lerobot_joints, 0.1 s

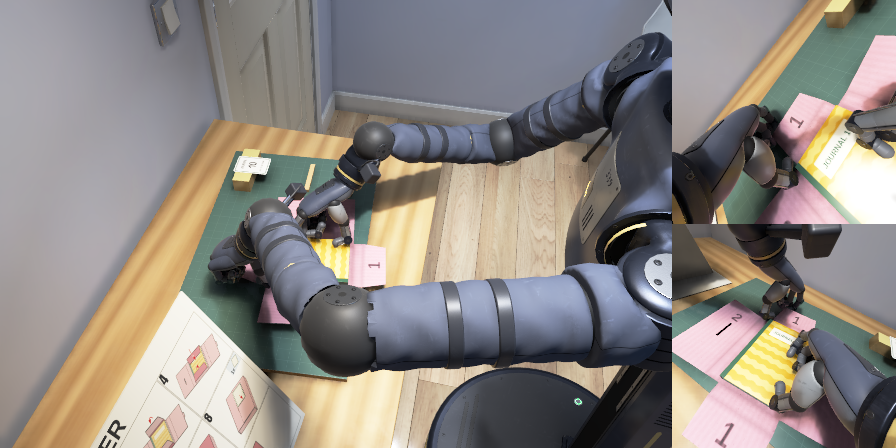R joints 34 20 -40 99 44 -68 29, 535 2 24, -16 39 -91, 92 40 0, 26, tips 16 18 106, 16 75 107, 6 43 74, -10 40 66, -22 39 60. L joints 89 25 -112 78 67 -48 57, 640 101 12, -13 3 -99, -98 17 13, 27, tips 16 -18 106, 16 -76 108, 6 -43 74, -10 -40 66, -21 -39 60. Torso joints 687. Base. Camera 269 675 872, 22 -64 -73, -95 -32 -1
{"right_j1.pos": 33.8, "right_j2.pos": 19.7, "right_j3.pos": -39.8, "right_j4.pos": 99.1, "right_j5.pos": 44.1, "right_j6.pos": -68.2, "right_j7.pos": 29.3, "right_grip.pos": 27, "right_thumb_x.pos": 16.5, "right_thumb_y.pos": 18.5, "right_thumb_z.pos": 106.3, "right_index_x.pos": 16.2, "right_index_y.pos": 75.3, "right_index_z.pos": 107.5, "right_middle_x.pos": 6.3, "right_middle_y.pos": 43.4, "right_middle_z.pos": 74.1, "right_ring_x.pos": -9.8, "right_ring_y.pos": 40.0, "right_ring_z.pos": 66.0, "right_little_x.pos": -21.6, "right_little_y.pos": 39.1, "right_little_z.pos": 59.5, "left_j1.pos": 89.0, "left_j2.pos": 24.7, "left_j3.pos": -112.2, "left_j4.pos": 78.1, "left_j5.pos": 67.4, "left_j6.pos": -48.5, "left_j7.pos": 57.2, "left_grip.pos": 28, "left_thumb_x.pos": 16.0, "left_thumb_y.pos": -18.0, "left_thumb_z.pos": 106.2, "left_index_x.pos": 16.2, "left_index_y.pos": -75.8, "left_index_z.pos": 107.5, "left_middle_x.pos": 5.9, "left_middle_y.pos": -43.4, "left_middle_z.pos": 74.0, "left_ring_x.pos": -9.8, "left_ring_y.pos": -40.0, "left_ring_z.pos": 66.1, "left_little_x.pos": -21.2, "left_little_y.pos": -39.1, "left_little_z.pos": 59.6, "t1.pos": 687.1, "forward.pos": 0.0, "left.pos": 0.0, "turn_left.pos": 0.0}

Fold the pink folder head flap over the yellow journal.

{"right_j1.pos": 33.2, "right_j2.pos": 19.6, "right_j3.pos": -40.0, "right_j4.pos": 98.4, "right_j5.pos": 43.9, "right_j6.pos": -67.4, "right_j7.pos": 28.8, "right_grip.pos": 29, "right_thumb_x.pos": 13.6, "right_thumb_y.pos": 17.6, "right_thumb_z.pos": 107.2, "right_index_x.pos": 15.2, "right_index_y.pos": 77.1, "right_index_z.pos": 108.5, "right_middle_x.pos": 6.5, "right_middle_y.pos": 43.4, "right_middle_z.pos": 74.9, "right_ring_x.pos": -9.9, "right_ring_y.pos": 39.6, "right_ring_z.pos": 66.1, "right_little_x.pos": -21.4, "right_little_y.pos": 39.2, "right_little_z.pos": 59.5, "left_j1.pos": 89.9, "left_j2.pos": 24.9, "left_j3.pos": -111.6, "left_j4.pos": 79.2, "left_j5.pos": 68.1, "left_j6.pos": -49.8, "left_j7.pos": 57.3, "left_grip.pos": 27, "left_thumb_x.pos": 15.9, "left_thumb_y.pos": -17.8, "left_thumb_z.pos": 106.2, "left_index_x.pos": 16.1, "left_index_y.pos": -75.3, "left_index_z.pos": 107.7, "left_middle_x.pos": 5.8, "left_middle_y.pos": -43.3, "left_middle_z.pos": 74.8, "left_ring_x.pos": -9.9, "left_ring_y.pos": -40.0, "left_ring_z.pos": 66.1, "left_little_x.pos": -21.8, "left_little_y.pos": -39.1, "left_little_z.pos": 59.3, "t1.pos": 686.6, "forward.pos": 0.0, "left.pos": 0.0, "turn_left.pos": 0.0}
